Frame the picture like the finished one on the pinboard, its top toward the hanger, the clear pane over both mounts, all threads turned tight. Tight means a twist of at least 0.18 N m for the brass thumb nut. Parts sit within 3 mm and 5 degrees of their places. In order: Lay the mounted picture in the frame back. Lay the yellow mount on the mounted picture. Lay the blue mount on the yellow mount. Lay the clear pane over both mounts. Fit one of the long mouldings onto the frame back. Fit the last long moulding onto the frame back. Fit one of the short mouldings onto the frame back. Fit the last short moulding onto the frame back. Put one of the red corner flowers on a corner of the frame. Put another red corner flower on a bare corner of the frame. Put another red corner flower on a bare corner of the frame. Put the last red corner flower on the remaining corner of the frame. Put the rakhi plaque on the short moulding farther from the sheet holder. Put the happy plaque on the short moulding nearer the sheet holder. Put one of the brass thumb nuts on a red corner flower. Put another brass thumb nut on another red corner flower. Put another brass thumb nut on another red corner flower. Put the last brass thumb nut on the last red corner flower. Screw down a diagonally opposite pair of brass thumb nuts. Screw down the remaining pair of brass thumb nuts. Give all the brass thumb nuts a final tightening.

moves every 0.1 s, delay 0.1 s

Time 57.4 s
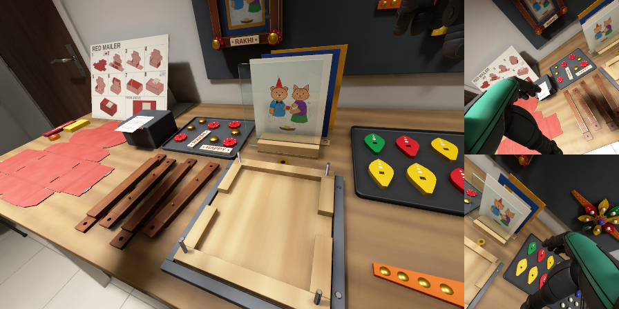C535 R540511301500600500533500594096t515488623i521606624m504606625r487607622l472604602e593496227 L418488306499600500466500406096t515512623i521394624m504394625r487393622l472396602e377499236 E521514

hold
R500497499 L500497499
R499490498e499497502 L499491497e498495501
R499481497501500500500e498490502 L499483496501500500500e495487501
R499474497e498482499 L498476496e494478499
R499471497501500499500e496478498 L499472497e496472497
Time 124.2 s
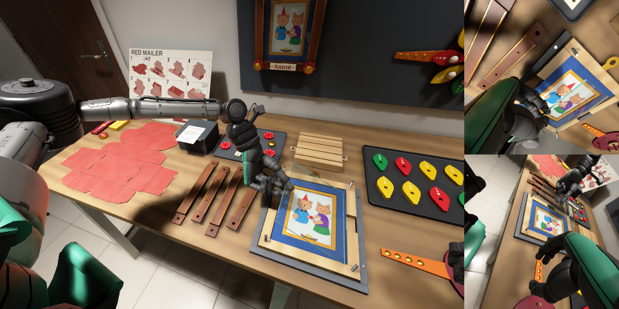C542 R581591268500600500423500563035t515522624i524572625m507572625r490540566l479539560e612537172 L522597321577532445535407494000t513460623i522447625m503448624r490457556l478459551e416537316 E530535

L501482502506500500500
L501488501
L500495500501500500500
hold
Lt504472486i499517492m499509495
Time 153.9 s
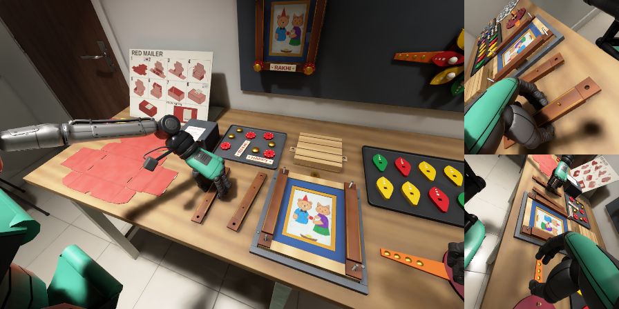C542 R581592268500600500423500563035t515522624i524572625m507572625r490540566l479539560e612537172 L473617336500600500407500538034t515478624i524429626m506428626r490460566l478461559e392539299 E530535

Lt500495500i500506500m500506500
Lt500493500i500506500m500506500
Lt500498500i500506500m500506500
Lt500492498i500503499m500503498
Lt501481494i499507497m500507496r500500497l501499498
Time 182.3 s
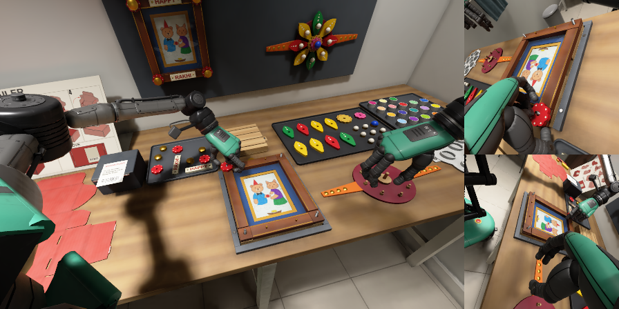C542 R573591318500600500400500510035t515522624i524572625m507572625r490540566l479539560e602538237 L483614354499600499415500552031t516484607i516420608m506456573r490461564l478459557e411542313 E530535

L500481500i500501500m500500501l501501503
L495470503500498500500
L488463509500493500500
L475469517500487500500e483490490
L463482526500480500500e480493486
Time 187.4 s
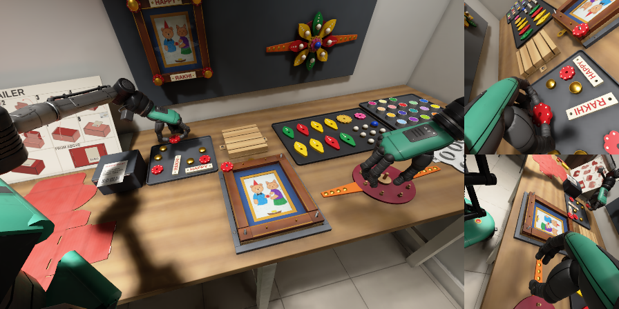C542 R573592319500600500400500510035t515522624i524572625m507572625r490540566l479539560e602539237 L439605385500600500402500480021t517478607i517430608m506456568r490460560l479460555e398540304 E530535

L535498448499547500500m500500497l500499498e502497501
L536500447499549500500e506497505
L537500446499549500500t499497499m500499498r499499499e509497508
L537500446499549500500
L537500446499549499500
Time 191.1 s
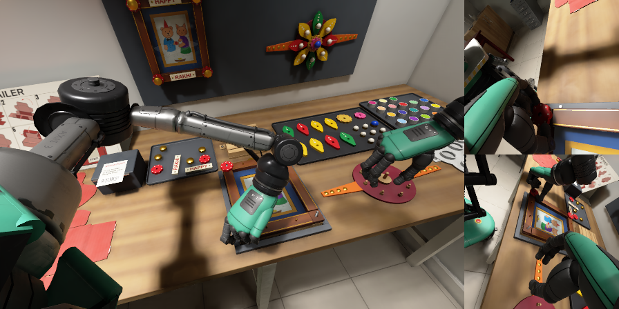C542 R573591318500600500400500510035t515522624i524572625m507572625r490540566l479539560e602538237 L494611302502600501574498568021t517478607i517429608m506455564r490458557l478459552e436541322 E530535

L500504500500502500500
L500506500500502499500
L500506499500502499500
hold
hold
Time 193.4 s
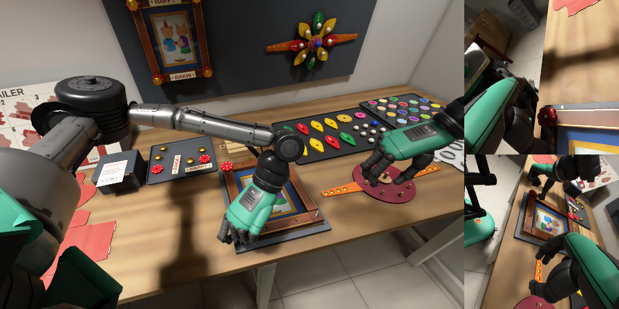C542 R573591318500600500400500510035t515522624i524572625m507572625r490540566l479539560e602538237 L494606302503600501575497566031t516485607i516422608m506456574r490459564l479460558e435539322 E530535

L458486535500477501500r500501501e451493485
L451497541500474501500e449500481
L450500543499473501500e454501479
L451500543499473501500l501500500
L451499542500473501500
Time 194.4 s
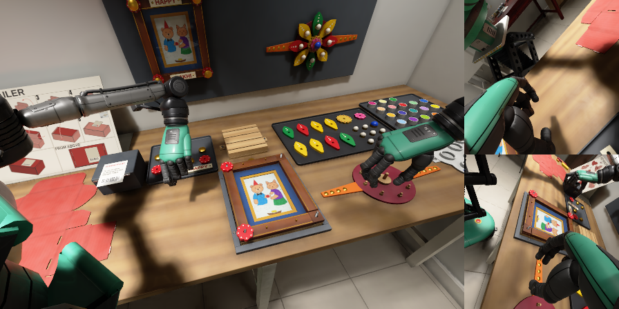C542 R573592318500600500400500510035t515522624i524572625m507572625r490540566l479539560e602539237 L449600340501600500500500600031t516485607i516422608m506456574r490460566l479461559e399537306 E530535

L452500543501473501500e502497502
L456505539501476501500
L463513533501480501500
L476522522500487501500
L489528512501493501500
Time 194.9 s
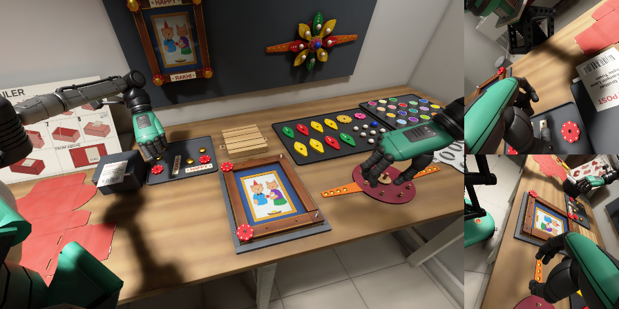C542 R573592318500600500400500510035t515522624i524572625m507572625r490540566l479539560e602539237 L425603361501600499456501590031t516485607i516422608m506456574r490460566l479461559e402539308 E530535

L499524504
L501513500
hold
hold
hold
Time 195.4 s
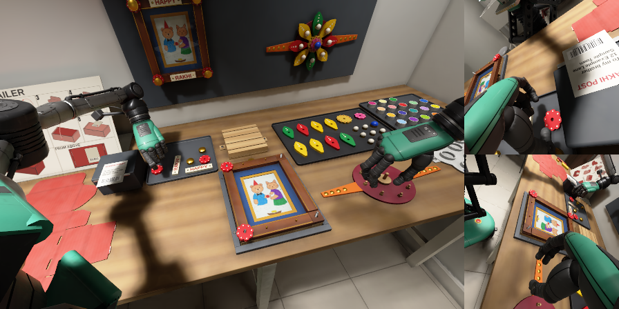C542 R573592318500600500400500510035t515522624i524572625m507572625r490540566l479539560e602539237 L424611363500600500452500588031t516485607i516422608m506456574r490460566l479461559e404541309 E530535

hold
hold
L501500500
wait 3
L500508500t500499500
L500517500t500497499i500503499m500500499r500500499l500500499
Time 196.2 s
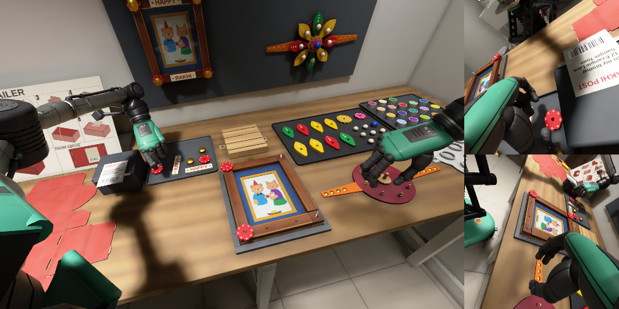C542 R573592318500600500400500510035t515522624i524572625m507572625r490540566l479539560e602539237 L424611363500600500452500588031t516485607i516422608m506456574r490460566l479461559e404541309 E530535

L500522500t500498500i500502500m500500501r500500501l500500501
L500521500t500498500i500502500m500500501r500499500l500499500
L500517500t501495499i501504499m500500498r500499498l500499498
L500512500t500499500i500501500m500501500r500500501l501500500
L500506500t500501500m500500501r500501501l500501501
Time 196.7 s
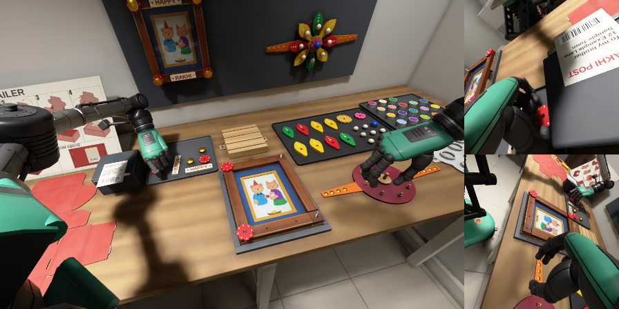C542 R573592318500600500400500510035t515522624i524572625m507572625r490540566l479539560e602538237 L424620363500600500453500588026t516481607i516425607m506456574r490459565l479460559e407544310 E530535

Lm500500501
L500501500t500502500
hold
hold
Lt501495500i501505500
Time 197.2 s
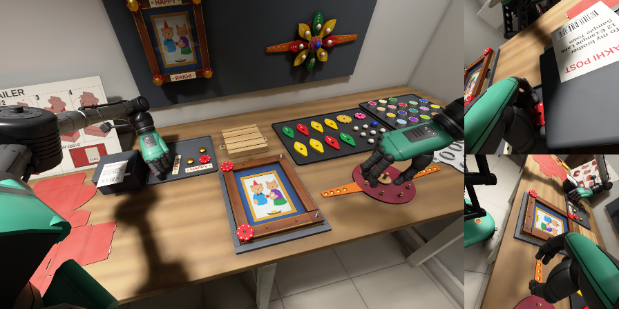C542 R573592318500600500400500510035t515522624i524572625m507572625r490540566l479539560e602539237 L424622363500600500452500588027t516482606i516425607m506456574r490460566l478461560e407545311 E530535

Lt500495500
hold
Lt500502500i500501500
Lt500499499i500503499m500500499r500499498l501499498
Lt500498499m500500497r500500497
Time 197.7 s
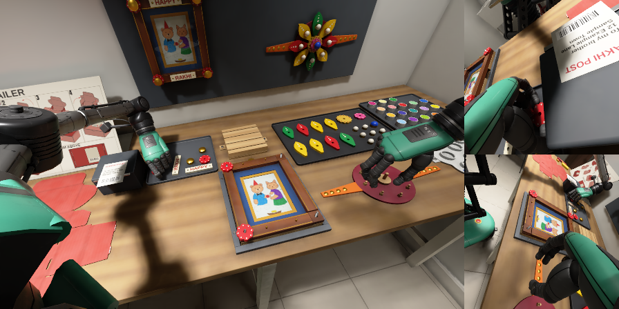C542 R573592318500600500400500510035t515522624i524572625m507572625r490540566l479539560e602539237 L424622363500600500452500588023t516480607i517429607m506456574r490460566l478461559e407545311 E530535

L500493500t500496499i500503499r500500497l501499497
L500480500t501496499i501504499m500500497r500500497
L502465499500498500500m500500497r500500497l500500498
L506454497500496500500m500500497r500500497l500500498
L518458491500488500500t500497499m500500497r500500497l500500498e480484487
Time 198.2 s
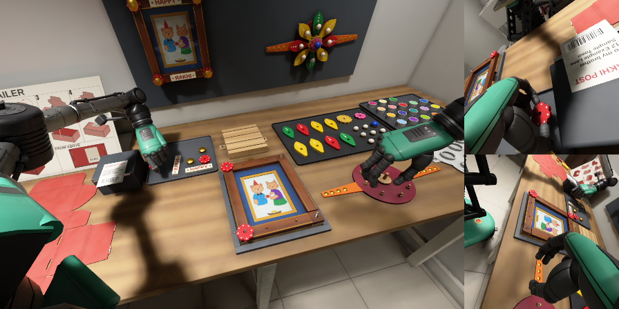C542 R573592318500600500400500510035t515522624i524572625m507572625r490540566l479539560e602538237 L425612363500600500451500587021t517478606i517429607m506456569r490460562l479460556e405543309 E530535

L536474484500476500500
L550491477499467500500m500500497r500499498l500499498
L557497474499463499500
L558499473499462499500
L558500473500462499500m500499499r500499499l500499499
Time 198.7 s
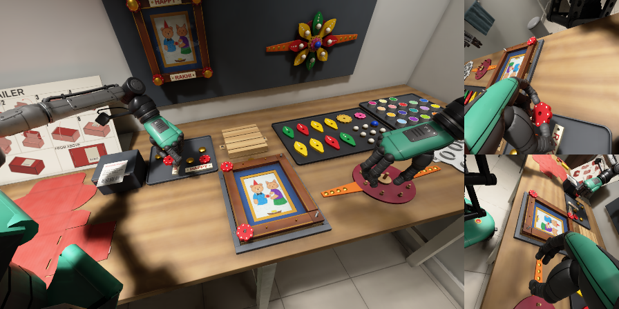C542 R573591318500600500400500510035t515522624i524572625m507572625r490540566l479539560e602538237 L448603352499600500414499551021t517478606i517429607m506456565r490459558l478459553e391538297 E530535

L558501473500462499500
L558500474501462499500
L556500475501463499500
L553500476500466499500
L550500477500468498500
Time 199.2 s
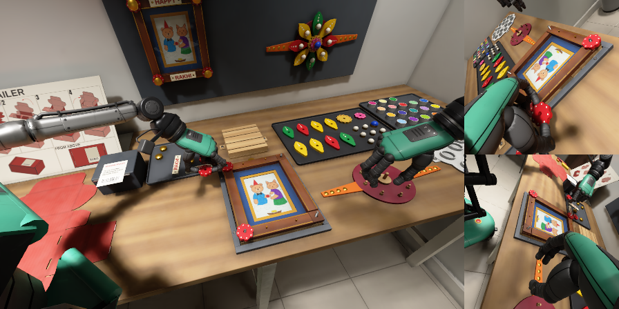C542 R573591318500600500400500510035t515522624i524572625m507572625r490540566l479539560e602538237 L473603341498600500400498496021t517478606i517429607m506455564r490458558l478458552e386538291 E530535

L548500478501470499500
L546500479501471499500
L546499479500470499500e524500528
L547500479500469499500e534501535
L549499479501468499500
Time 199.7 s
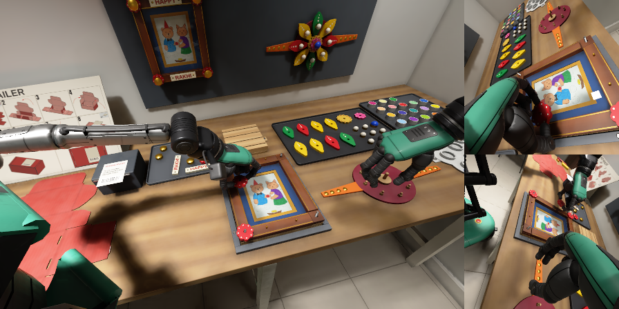C542 R573591318500600500400500510035t515522624i524572625m507572625r490540566l479539560e602538237 L496603330499600500415499447021t517478606i517429607m506455564r490458558l478458552e392539299 E530535

R500500500 L553500477500466499500
L556499476500463499500
L558499475501462500500
L557499474501462500500e602512525
L554500475500465500500e597511511
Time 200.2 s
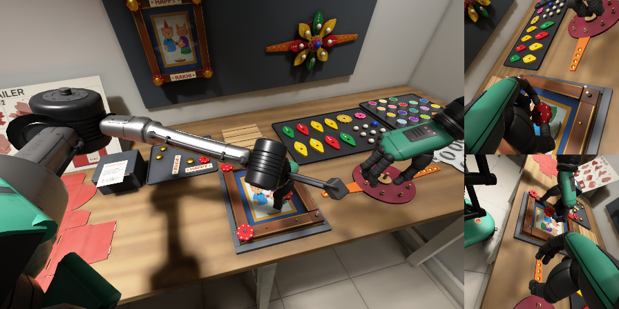C542 R573592318500600500400500510035t515522624i524572625m507572625r490540566l479539560e602538237 L525603318500600500466500406021t517478606i517429607m506455564r490458558l478458552e436544321 E530535

L546503478500470500500e585512498
L529511485500480500500
L513516493
L502513499500498500500
hold
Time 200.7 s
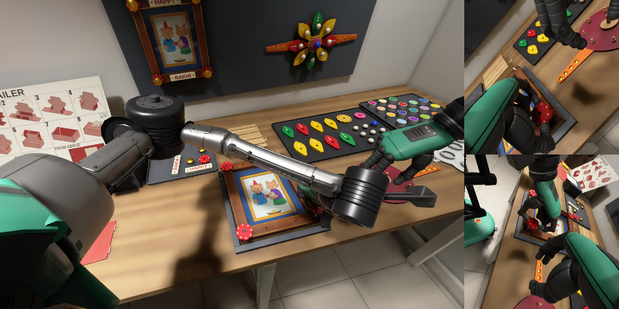C542 R573591318500600500400500510035t515522624i524572625m507572625r490540566l479539560e602538237 L538607312500600500495500400021t517478606i517429607m506455564r490458558l478458552e459549321 E530535

hold
hold
L500503499500496500500
L499506499500493501500
L499507499
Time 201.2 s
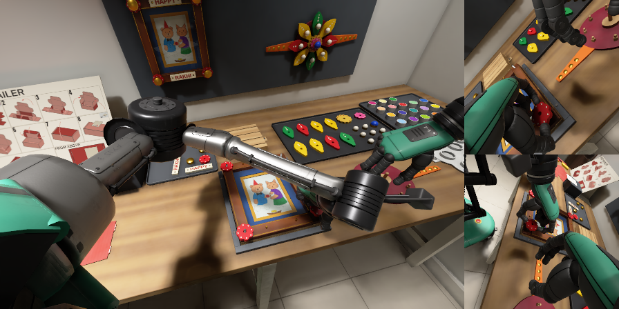C542 R573591318500600500400500510035t515522624i524572625m507572625r490540566l479539560e602538237 L538609311500600500498500400021t517478606i517429607m506455564r490458558l478458552e460550320 E530535

L500505500
L500504500500499500500
L500504500
hold
hold
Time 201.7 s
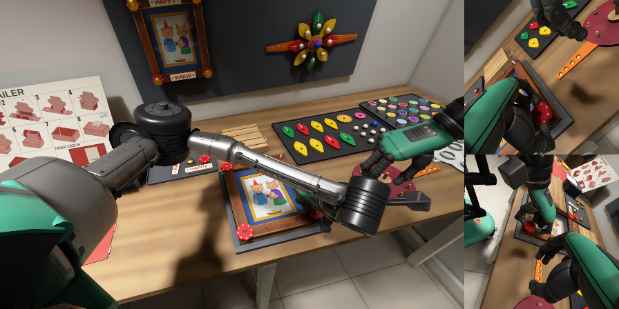C542 R573591318500600500400500510035t515522624i524572625m507572625r490540566l479539560e602538237 L538611311499600500502500400021t517478606i517429607m506455564r490458558l478458552e461552319 E530535

hold
L500502500
L500504500
L500506500
L500506500
hold
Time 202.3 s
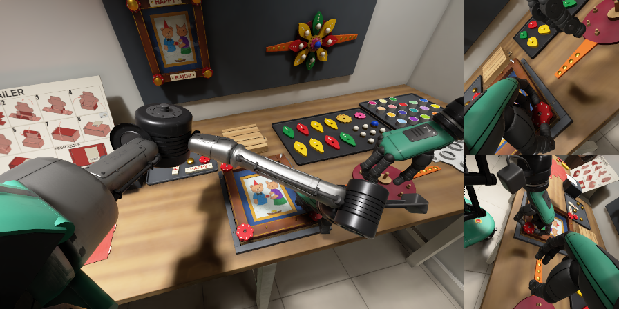C542 R573591318500600500400500510035t515522624i524572625m507572625r490540566l479539560e602538237 L538613312499600500502500400021t517478606i517429607m506455564r490458558l478458552e462553319 E530535

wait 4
L499500499
hold
hold
hold
Lt500499500i500502500
Lt501500500i500501500
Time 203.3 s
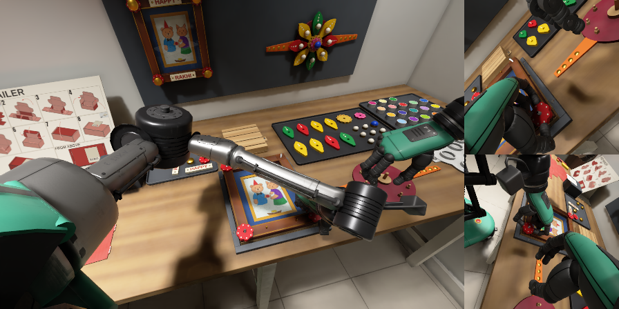C542 R573591318500600500400500510035t515522624i524572625m507572625r490540566l479539560e602538237 L538614311499600500502500400021t517478606i517429607m506455564r490458558l478458552e461553319 E530535

Lt500501500i500499500
Lt500502500i500498500
Lt499503500i500497500
Lt498503500i500497500
Lt499505501i499493501m500501504r500500502l500501502
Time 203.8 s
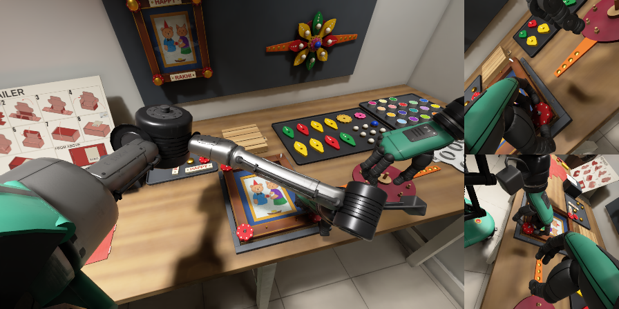C542 R573591318500600500400500510035t515522624i524572625m507572625r490540566l479539560e602538237 L538614311499600500502500400025t517481607i517427607m506455564r490458558l478458552e461553319 E530535

Li498493501m500500506r500500504l501502505
Li498493501m500501507r500501503
L500500500499500500500m500500505l500500503
Lm500500504r500500502l500500502
Li499498501m500500502r500500502
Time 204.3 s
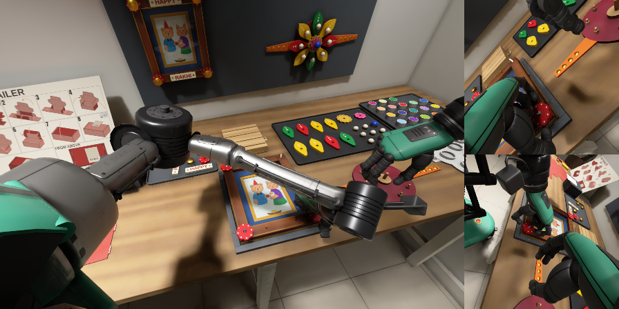C542 R573591318500600500400500510035t515522624i524572625m507572625r490540566l479539560e602538237 L538613311499600500502500400032t516485608i516420607m506456572r490459561l478460557e461553319 E530535

L500493501
L499479501r500500502l500500501e499489503
L493468506500497500500i500501501e493483505
L482463515500493500500i500503500r500500502e483475507
L468471526500488500500l501501501e472475507
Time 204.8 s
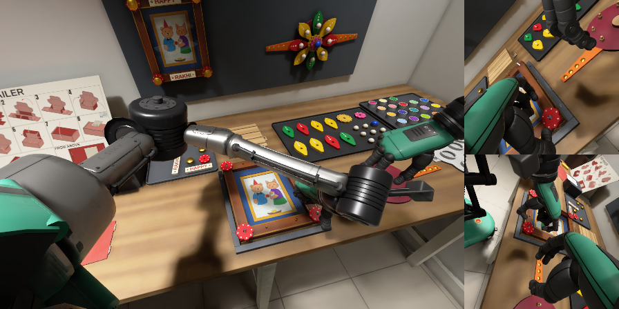C542 R573591318500600500400500510035t515522624i524572625m507572625r490540566l479539560e602538237 L535603314499600499506499400032t516485608i515420609m506456574r490459565l478460559e458547321 E530535

L456484535500484500500e461482506
L449497540500481500500r500501501e455493503
L448500543500480500500e453496500
L448500543500480500500
L448499542501480501500
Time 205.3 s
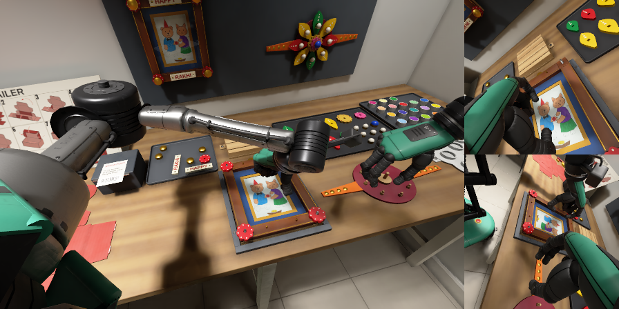C542 R573591318500600500400500510035t515522624i524572625m507572625r490540566l479539560e602538237 L514599331500600499533499406032t516485608i516421608m506456574r491460566l479461560e441542322 E530535

L448500542501480501500
L448500542501480500500e465496491
L448500543500480500500e467496490
L448500542500480500500e472496490
L448500542500480501500e477498491
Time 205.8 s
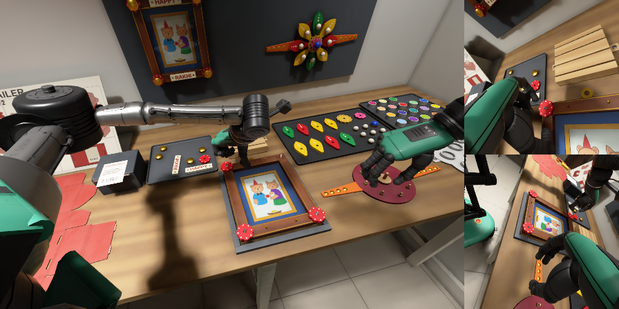C542 R573591318500600500400500510035t515522624i524572625m507572625r490540566l479539560e602538237 L488599352501600500563499423032t516485608i516421608m506456574r491460566l479461560e422541318 E530535

L448500542501480501500e481498492
L452504539501482501500e487500494
L459512533501484500500e492502496
L472521522501489500500
L487527511
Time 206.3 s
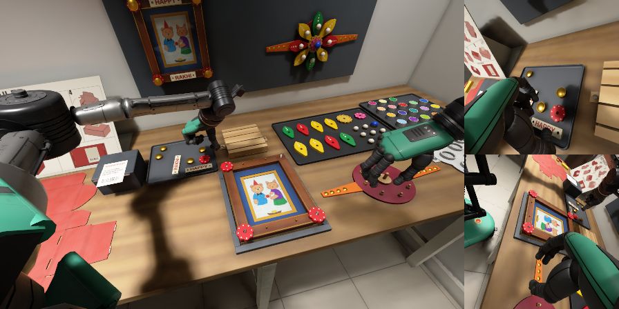C542 R573592318500600500400500510035t515522624i524572625m507572625r490540566l479539560e602538237 L465603371500600500584499446032t516485608i516421608m506456574r491460566l479461560e414541315 E530535

L497524503
L501513500
L501503499500500500500
hold
hold
L500508500500499500500t500497499i501503499
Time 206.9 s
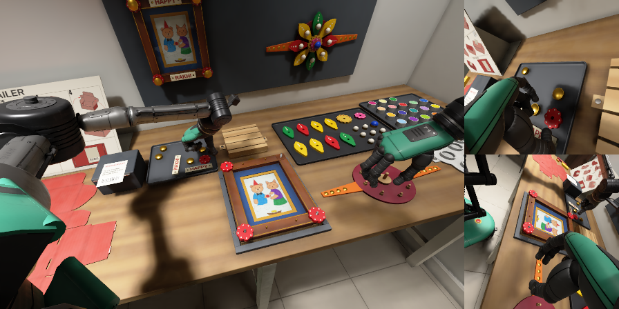C542 R573591318500600500400500510035t515522624i524572625m507572625r490540566l479539560e602538237 L463610373500600500585500448032t516485608i516421608m506456574r491460566l479461560e414544315 E530535

L500516500500498500500t499498500i500502500
L500521500t500496499i501504499m500500497r500500498l500500498
L500519501500499500500t500499499i500501499m500500501r499500500l500499500
L500516500i500501500m500500501
L500512499r500500501l500500501
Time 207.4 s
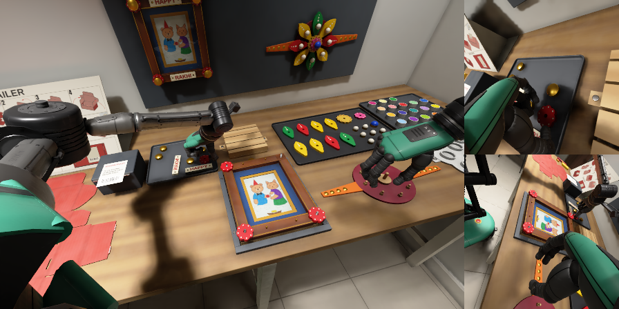C542 R573592318500600500400500510035t515522624i524572625m507572625r490540566l479539560e602538237 L463617373500600500586500450026t516482607i516425607m506456572r490460565l479461559e416546315 E530535

hold
L499502500
hold
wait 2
Lt501495500i501505500
hold
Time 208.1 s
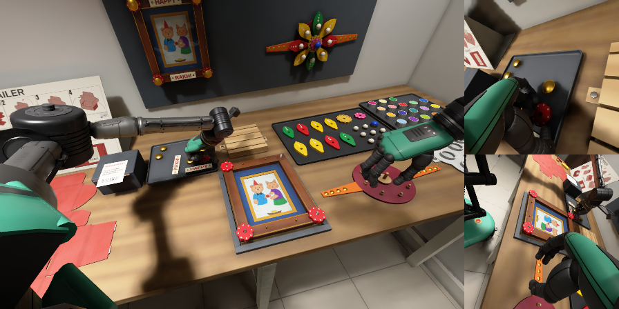C542 R573592318500600500400500510035t515522624i524572625m507572625r490540566l479539560e602538237 L463621373500600500586500450027t516482606i516425608m506456574r490460566l479461560e417548316 E530535

Li501505500
Lt500498500i500505500
Lt499501500i500502499
Lt499499499i500503498m500500497r500500498l500500497
Lt500498499r500500497l501500497
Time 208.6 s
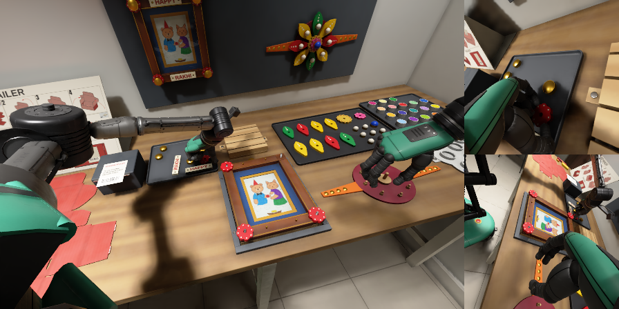C542 R573592318500600500400500510035t515522624i524572625m507572625r490540566l479539560e602538237 L463621373500600500586500450021t516479606i517430608m506456574r490460566l479461560e417548316 E530535

Lt501496499i501504499m500500497r500500497
Lm500500497r500500497l501499497
Lm500500497r500500497
Lm500500497r500500497l500500498
L500498500i500505499m500500497r500500497l500500498
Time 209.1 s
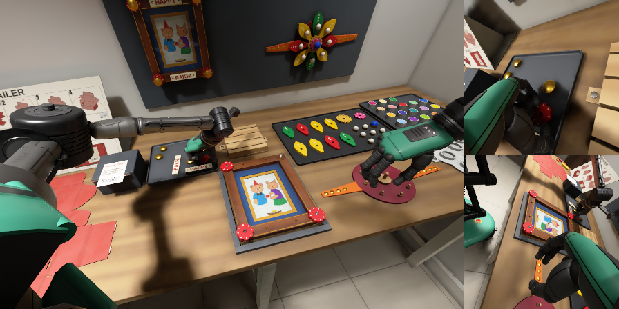C542 R573592318500600500400500510035t515522624i524572625m507572625r490540566l479539560e602538237 L463620373500600500586500450020t517478606i517430608m506456569r491460561l479460555e417548316 E530535

L500487500
L501473500t499498499m500500497r499499498
L505458499500503500500m500499498l500499499e495484500
L514453498500509500500e496482500
L532465496500523500500e502488502
